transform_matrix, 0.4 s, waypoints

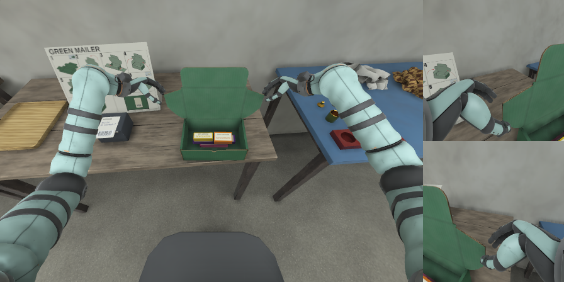R 613 -204 980, 0 67 -74, 100 0 0, 26, tips 13 20 104, 18 59 105, 4 59 105. L 612 187 978, 0 -67 -74, -100 0 0, 51, tips 13 -7 105, 18 -71 106, 4 -71 106. Base. Head 0 46. Camera 147 0 1343, 58 0 -81, 0 -100 0
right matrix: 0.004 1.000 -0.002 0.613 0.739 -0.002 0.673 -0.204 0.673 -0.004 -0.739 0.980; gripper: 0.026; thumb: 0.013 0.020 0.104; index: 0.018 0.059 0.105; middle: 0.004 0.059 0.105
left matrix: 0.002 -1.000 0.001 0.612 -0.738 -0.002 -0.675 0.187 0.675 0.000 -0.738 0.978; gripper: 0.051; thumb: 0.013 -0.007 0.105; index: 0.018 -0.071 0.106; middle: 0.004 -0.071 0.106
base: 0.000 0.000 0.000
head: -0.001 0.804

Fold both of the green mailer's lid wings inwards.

right matrix: 0.005 1.000 0.000 0.611 0.738 -0.003 0.675 -0.183 0.675 -0.004 -0.738 0.957
left matrix: 0.002 -1.000 0.003 0.612 -0.738 -0.003 -0.675 0.166 0.675 0.000 -0.738 0.956; gripper: 0.029; thumb: 0.013 -0.017 0.105; index: 0.018 -0.059 0.106; middle: 0.004 -0.058 0.106
